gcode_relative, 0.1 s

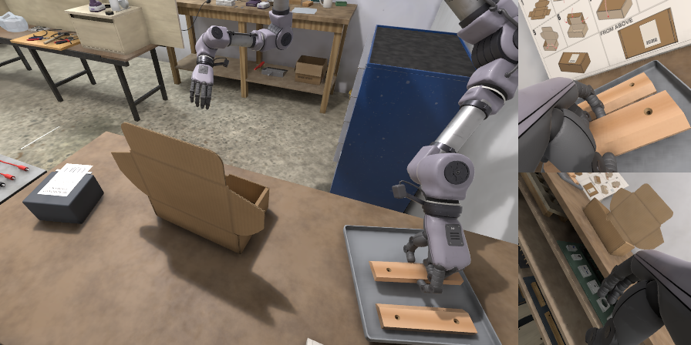R 399 -166 61, 29 15 -94, 39 88 26, 41, tips 15 19 125, 23 75 126, 5 75 125, -13 75 122, -34 75 109. L 297 678 29, 16 0 -99, -47 -88 -7, 24, tips 14 -19 109, 23 -72 109, 5 -45 63, -12 -42 56, -28 -40 51. Base. Camera 715 713 561, -39 -61 -69, -85 53 1

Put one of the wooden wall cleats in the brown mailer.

T1 G91 G1 X0.0 Y0.0 Z0.0 A0.0 B0.0 C0.0 S40.8
T2 G91 G1 X0.2 Y-0.5 Z1.6 A0.0 B0.0 C0.0 S9.1
T2 M100 (thumb) 0.5 1.2 0.2
T2 M100 (index) 0.0 -0.8 1.0
